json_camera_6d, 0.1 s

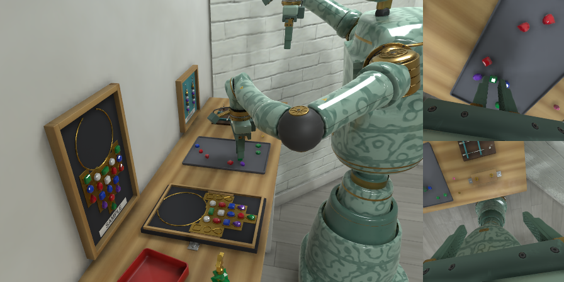R 269 -349 1125, 4 87 49, 25 -48 84, 110. L 89 35 1005, 4 87 49, -8 -48 87, 19. Base. Camera 558, -4 -87 -49
{"right": {"position": [0.269, -0.349, 1.125], "rotation": [-0.969, -0.089, 0.232, 0.246, -0.483, 0.840], "gripper": 0.110}, "left": {"position": [0.089, 0.035, 1.005], "rotation": [-0.996, 0.071, -0.048, -0.077, -0.484, 0.872], "gripper": 0.019}, "base": [0.000, 0.000, 0.000]}

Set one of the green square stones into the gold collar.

{"right": {"position": [0.269, -0.349, 1.125], "rotation": [-0.969, -0.089, 0.232, 0.246, -0.483, 0.840], "gripper": 0.110}, "left": {"position": [0.090, 0.041, 1.007], "rotation": [-0.996, 0.076, -0.056, -0.085, -0.483, 0.871], "gripper": 0.019}, "base": [0.000, 0.000, 0.000]}
